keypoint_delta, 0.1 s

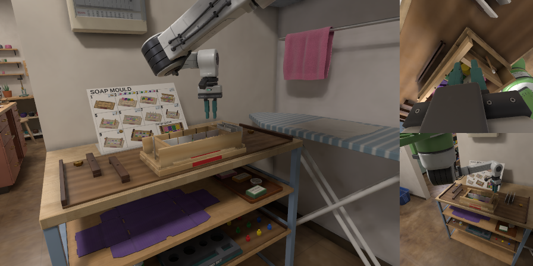R 38 184 954, 0 100 0, 99 0 -16, 19. Base. Camera 1162, -1 26 97, 100 5 0

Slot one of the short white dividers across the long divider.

R535516552498501486497501516 B500500500
